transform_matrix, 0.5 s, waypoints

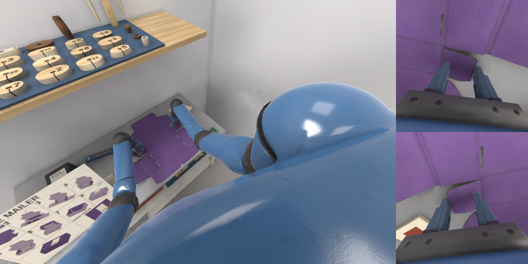R 653 -234 876, 12 8 -99, -14 99 6, 47. L 606 83 875, 13 -5 -99, -14 99 -7, 48. Base. Head -34 57. Camera 87 -39 1675, 45 -30 -84, -56 -83 0
right matrix: -0.983 -0.144 0.115 0.653 -0.135 0.988 0.081 -0.234 -0.125 0.064 -0.990 0.876; gripper: 0.047
left matrix: -0.981 -0.143 0.132 0.606 -0.151 0.987 -0.053 0.083 -0.123 -0.072 -0.990 0.875; gripper: 0.048
base: 0.000 0.000 0.000
head: -0.598 1.000

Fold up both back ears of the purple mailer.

right matrix: -0.984 -0.143 0.105 0.646 -0.118 0.971 0.207 -0.194 -0.132 0.191 -0.973 0.918; gripper: 0.045
left matrix: -0.977 -0.139 0.162 0.612 -0.165 0.972 -0.166 0.043 -0.134 -0.189 -0.973 0.920; gripper: 0.045
